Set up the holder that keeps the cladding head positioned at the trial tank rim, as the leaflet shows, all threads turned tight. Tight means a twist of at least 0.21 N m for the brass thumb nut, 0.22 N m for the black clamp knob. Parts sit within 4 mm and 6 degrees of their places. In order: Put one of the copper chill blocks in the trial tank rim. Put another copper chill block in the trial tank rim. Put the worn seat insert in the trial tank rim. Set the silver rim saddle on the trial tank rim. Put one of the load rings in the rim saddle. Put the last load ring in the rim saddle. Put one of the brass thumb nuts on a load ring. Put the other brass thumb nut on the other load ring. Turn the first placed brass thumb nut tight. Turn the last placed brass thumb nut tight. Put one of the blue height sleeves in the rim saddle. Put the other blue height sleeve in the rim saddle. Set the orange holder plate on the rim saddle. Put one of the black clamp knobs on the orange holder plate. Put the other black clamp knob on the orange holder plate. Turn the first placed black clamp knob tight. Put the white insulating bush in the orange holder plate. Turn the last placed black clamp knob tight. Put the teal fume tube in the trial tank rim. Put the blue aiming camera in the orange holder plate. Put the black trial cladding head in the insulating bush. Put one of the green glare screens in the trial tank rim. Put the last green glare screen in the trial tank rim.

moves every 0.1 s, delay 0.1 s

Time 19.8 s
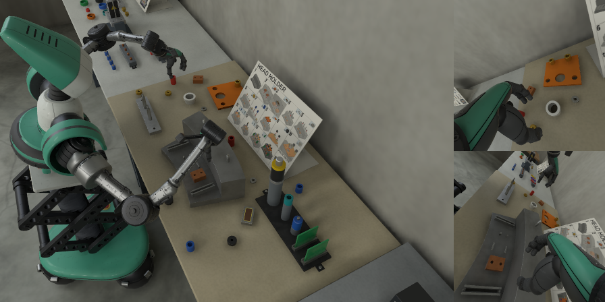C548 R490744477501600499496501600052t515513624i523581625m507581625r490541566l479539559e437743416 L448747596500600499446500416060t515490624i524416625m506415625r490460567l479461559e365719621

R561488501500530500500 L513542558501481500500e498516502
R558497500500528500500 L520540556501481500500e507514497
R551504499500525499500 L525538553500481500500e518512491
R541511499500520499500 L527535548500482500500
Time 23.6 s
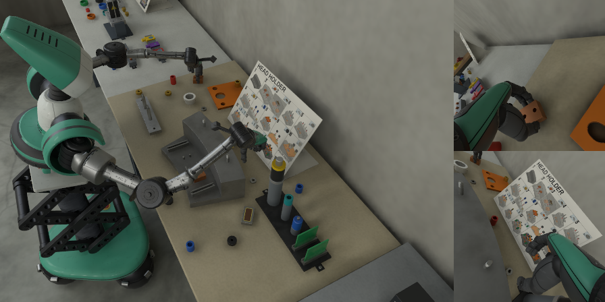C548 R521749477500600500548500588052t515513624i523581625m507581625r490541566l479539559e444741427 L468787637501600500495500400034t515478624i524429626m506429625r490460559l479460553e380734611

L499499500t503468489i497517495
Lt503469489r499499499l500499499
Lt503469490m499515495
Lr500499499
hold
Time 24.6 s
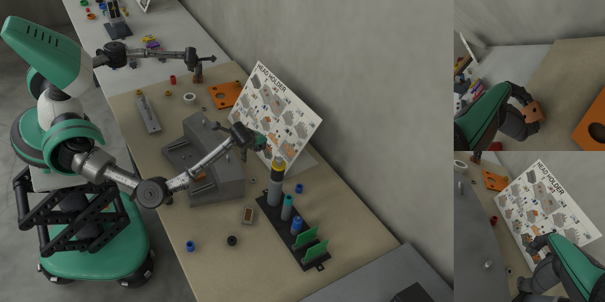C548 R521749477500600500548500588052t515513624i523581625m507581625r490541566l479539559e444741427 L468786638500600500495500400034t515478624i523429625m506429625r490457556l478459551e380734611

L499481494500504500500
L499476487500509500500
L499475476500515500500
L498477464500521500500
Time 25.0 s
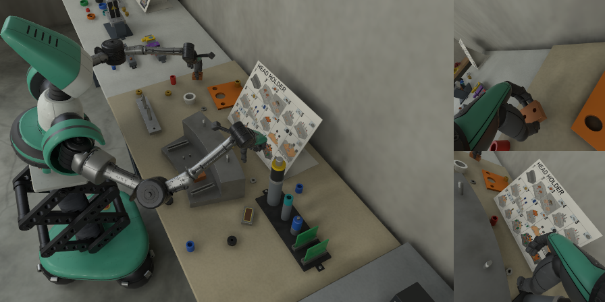C548 R521749477500600500548500588052t515513624i523581625m507581625r490541566l479539559e444741427 L467778633500600500484500401034t515478624i523429625m506429625r490457556l478459551e377731614

L498480452500527500500e483493513
L498479443500531500500e485492511
L498478436500534500500e488493508
L497478433499536500500e491494506
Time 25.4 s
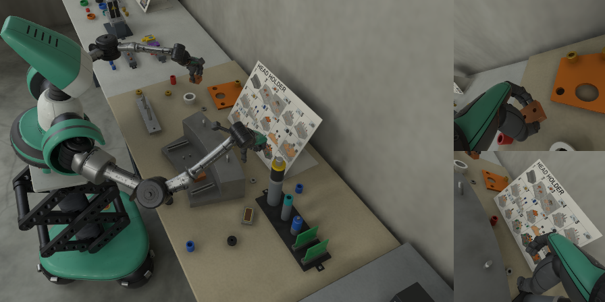C548 R521749477500600500548500588052t515513624i523581625m507581625r490541566l479539559e444741427 L466770611501600501446501416034t515478624i523429625m506429625r490457556l478459551e371729618

L497477432499537500500e496494503
L498477432499537501500e500494500
L498477431499538500500e505493497
L498477430499538500500e508494495
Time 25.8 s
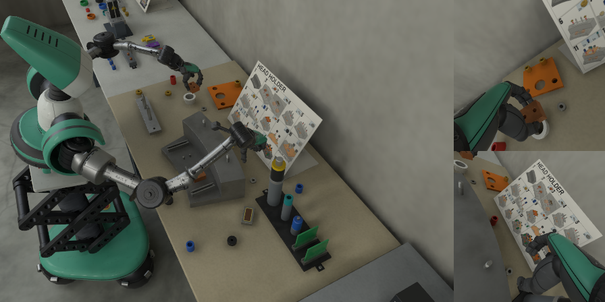C548 R521749477500600500548500588052t515513624i523581625m507581625r490541566l479539559e444741427 L465762584500600500412500453034t516478624i523429625m506429625r490457556l478459551e370726619

L497477431499538500500e513495492
L498476431500537500500t502469490i499516496e517494488
L498477431499537500500e520494485
L498479430499537500500e524495481
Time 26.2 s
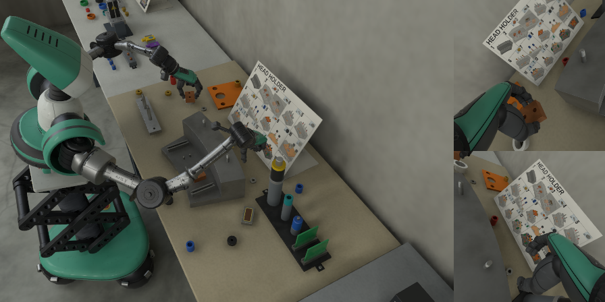C548 R521749477500600500548500588052t515513624i523581625m507581625r490541566l479539559e444740427 L463753557500600501400500503034t515478624i524429626m506429625r490457556l478459551e376724614

L498483430499538500500e526498478
L498486429499538500500e528499473
L498491429499537500500e529501469
L498499429499537500500t502470491e530505464
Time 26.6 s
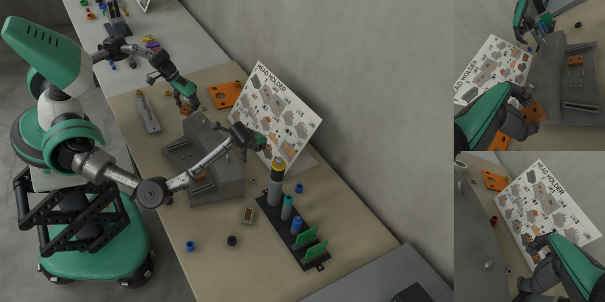C548 R521749477500600500548500588052t515513624i523581625m507581625r490541566l479539559e444741427 L461748529500600501415499553034t515478624i524429626m506429625r490457556l478459551e387723604

R499500500 L498513433499536500500e528513462
L498524440499534500500e523518463
L498535455499528500500e516522470
L499539469499520499500e509523479
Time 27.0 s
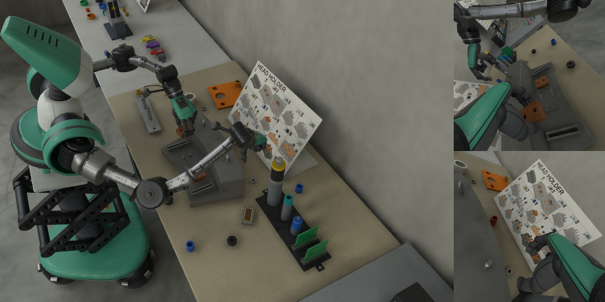C548 R521749477500600500548500588052t515513624i523581625m507581625r490541566l479539559e444741427 L460757505499600501448499585034t515478625i524429626m506429625r490457556l478459551e397729589

L500538483499510499500t502470490m500514495e503521489
L499533491e500517496
L499525497e499512500
L499517499500500500500m500515495
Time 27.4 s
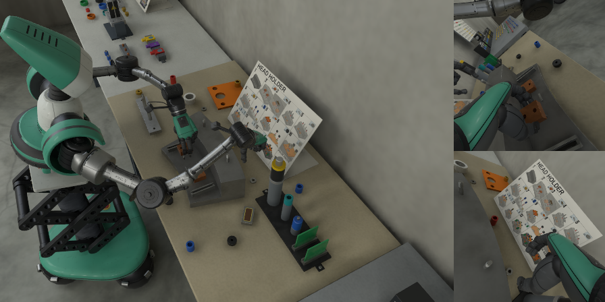C548 R521749477500600500548500588052t515513624i523581625m507581625r490541566l479539559e444741427 L459771500500600500456500590034t515478624i524429626m506429625r490457556l478459551e397736586

L500507500
Lt503469490
hold
hold
L500501501
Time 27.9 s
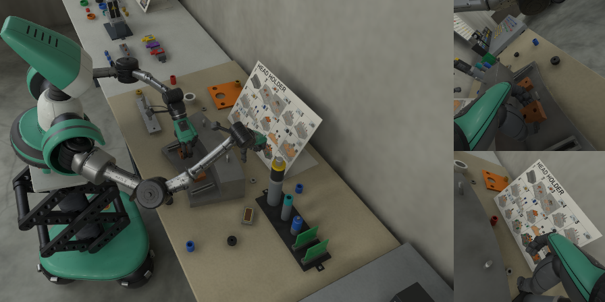C548 R521749477500600500548500588052t515513624i523581625m507581625r490541566l479539559e444741427 L460773500500600500456500590034t515478624i524429626m507429626r490457556l478459551e397737586

L501503502500499499500
L502503502500498499500
L502502502500498499500
L501502501500499499500t504470490
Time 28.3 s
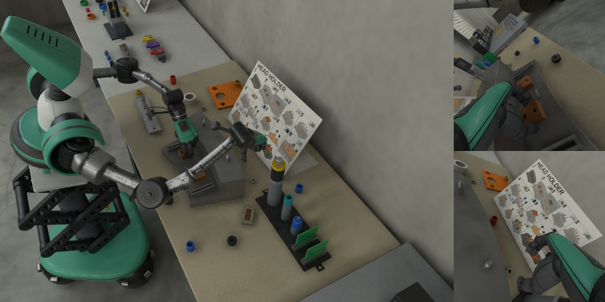C548 R521749477500600500548500588052t515513624i523581625m507581625r490541566l479539559e444741427 L460775501501600500454500589034t515478624i524429626m507429626r490457556l478459551e397738587

L500503500
L499503500
L499503500
L499503500
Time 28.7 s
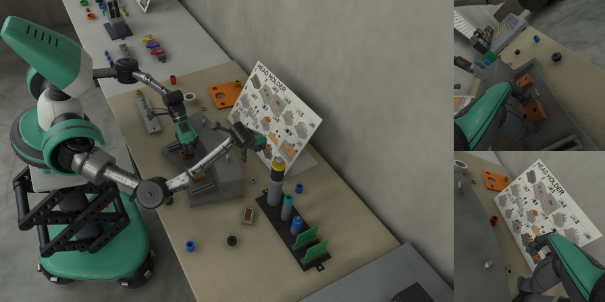C548 R521749477500600500548500588052t515513624i523581625m507581625r490541566l479539559e444741427 L461776501502600500454501589034t516478624i524429626m507429626r490457556l478459551e396739587

L499504500
hold
hold
hold
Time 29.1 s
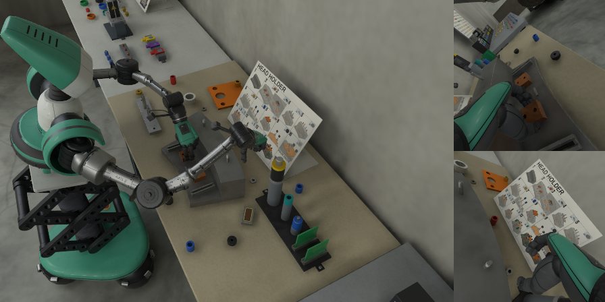C548 R521749477500600500548500588052t515513624i523581625m507581625r490541566l479539559e444741427 L461778501501600500454501589034t516478624i524429626m507429626r490457556l478459551e396740587

L499501500
L500506500t502477494i498512497m499511496
L500506500t501492499i499504499m500504499
L499503500t500501500i500499500m500499500
L499500500t500501500i500499500
